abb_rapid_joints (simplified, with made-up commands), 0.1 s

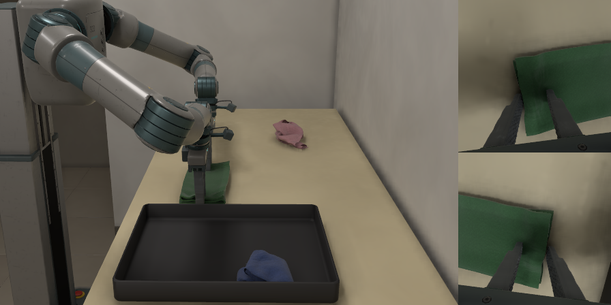R joints 67 41 -100 126 -119 72 -91, 424 -127 18, 1 16 -99, -1 -99 -16, 42. L joints 59 42 -90 126 60 -78 84, 426 129 17, 1 -16 -99, -1 -99 16, 43. Torso joints 765. Base. Camera 555 -1579 653, -3 94 -33, 100 3 -1
T_ROB_R: MoveAbsJ [67.0,41.4,-99.5,126.3,-119.2,71.6,-90.8], v10, fine, tool0;
T_ROB_R: g_MoveTo 42.3;
T_ROB_L: MoveAbsJ [59.2,41.8,-89.5,126.0,60.0,-78.3,84.4], v10, fine, tool0;
T_ROB_L: g_MoveTo 42.6;
Set_torso [765.2];
Set_base [0.0,0.0,0.0];

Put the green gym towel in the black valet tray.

T_ROB_R: MoveAbsJ [67.0,40.1,-99.5,125.9,-119.1,72.4,-90.0], v60, fine, tool0;
T_ROB_R: g_MoveTo 34.5;
T_ROB_L: MoveAbsJ [59.2,40.8,-89.5,125.7,59.9,-78.7,85.0], v40, fine, tool0;
T_ROB_L: g_MoveTo 34.9;
Set_base [0.0,-0.1,0.0];
